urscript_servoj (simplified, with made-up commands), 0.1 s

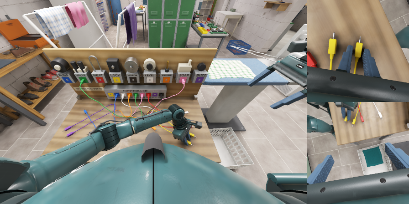R joints 95 85 -82 97 118 -98 -73, 380 -403 315, -3 43 -90, 100 1 -2, 110. L joints 43 -7 -73 70 65 -75 -62, 316 -185 15, -30 -40 -87, -79 61 -1, 23. Torso joints 452. Base. Head 0 49. Camera 107 0 577, 66 0 -75, 0 -100 0
right: servoj([1.6637, 1.4857, -1.4329, 1.6963, 2.0564, -1.7081, -1.2750])
right: rq_move(0)
left: servoj([0.7470, -0.1159, -1.2825, 1.2287, 1.1314, -1.3139, -1.0773])
left: rq_move(202)
set_torso([0.452])
set_base([0.000, 0.000, 0.0000])
set_head([0.0003, 0.8510])

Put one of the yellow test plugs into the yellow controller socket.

right: servoj([1.6634, 1.4852, -1.4331, 1.6950, 2.0564, -1.7083, -1.2757])
left: servoj([0.7439, -0.1138, -1.2826, 1.2314, 1.1269, -1.3096, -1.0691])
left: rq_move(255)
